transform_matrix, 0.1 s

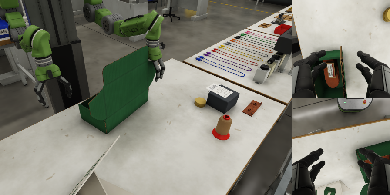R 436 -181 127, 17 -1 -99, 0 100 0, 90, tips 18 -53 147, 18 53 147, -18 53 147, -18 -54 147. L 546 256 154, 0 0 -100, 99 17 0, 78, tips 19 48 147, 18 -47 147, -18 -47 147, -18 50 147. Base. Camera 1234 -297 663, -64 49 -60, 59 81 3
right matrix: -0.986 0.001 0.169 0.436 0.000 1.000 -0.005 -0.181 -0.169 -0.005 -0.986 0.127; gripper: 0.090; thumb: 0.018 -0.053 0.147; index: 0.018 0.053 0.147; middle: -0.018 0.053 0.147; ring: -0.018 -0.054 0.147
left matrix: -0.171 0.985 0.001 0.546 0.985 0.171 0.002 0.256 0.001 0.001 -1.000 0.154; gripper: 0.078; thumb: 0.019 0.048 0.147; index: 0.018 -0.047 0.147; middle: -0.018 -0.047 0.147; ring: -0.018 0.050 0.147
base: 0.000 0.000 0.000

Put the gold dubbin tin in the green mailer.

right matrix: -0.986 0.001 0.168 0.436 0.000 1.000 -0.006 -0.181 -0.168 -0.006 -0.986 0.127; gripper: 0.091; index: 0.018 0.052 0.147; ring: -0.018 -0.053 0.147
left matrix: -0.172 0.985 0.001 0.538 0.985 0.172 0.001 0.284 0.001 0.001 -1.000 0.153; gripper: 0.079; middle: -0.018 -0.048 0.147; ring: -0.018 0.048 0.147
